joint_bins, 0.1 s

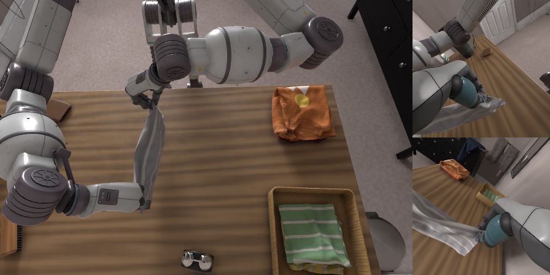R joints 95 20 -52 70 87 -85 -48, 838 2 1001, 0 0 -100, 1 100 0, 0, tips 22 44 154, 30 60 154, 7 57 153. L joints 92 46 -64 127 90 -70 -14, 512 13 1001, -2 0 -100, 0 100 0, 0, tips 23 -50 153, 27 -69 153, 7 -61 155. Torso joints 444. Base. Camera 938 231 1641, -41 -5 -91, 1 100 -6

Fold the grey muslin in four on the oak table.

132 124 128 127 128 127 132 0 128 128 128 128 128 128 128 128 128 131 133 132 129 135 125 126 0 128 128 128 128 128 128 128 128 128 128 128 128 128
